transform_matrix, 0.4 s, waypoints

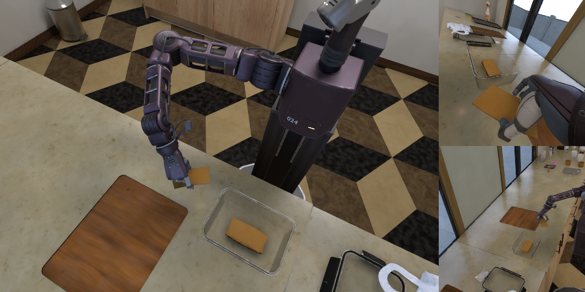R 408 -238 106, -23 28 -93, 77 63 0, 34, tips 13 7 96, 13 70 97, 5 37 52, -8 36 47, -18 35 43. Camera 717 -17 841, -51 -22 -83, -46 88 5
matrix: -0.589 0.775 -0.230 0.408 0.721 0.632 0.283 -0.238 0.364 0.001 -0.931 0.106; gripper: 0.034; thumb: 0.013 0.007 0.096; index: 0.013 0.070 0.097; middle: 0.005 0.037 0.052; ring: -0.008 0.036 0.047; little: -0.018 0.035 0.043

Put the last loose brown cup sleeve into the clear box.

matrix: -0.473 0.876 -0.094 0.454 0.682 0.432 0.590 -0.095 0.557 0.215 -0.802 0.166; gripper: 0.018; thumb: 0.014 0.015 0.096; index: 0.014 0.062 0.095; little: -0.018 0.034 0.044
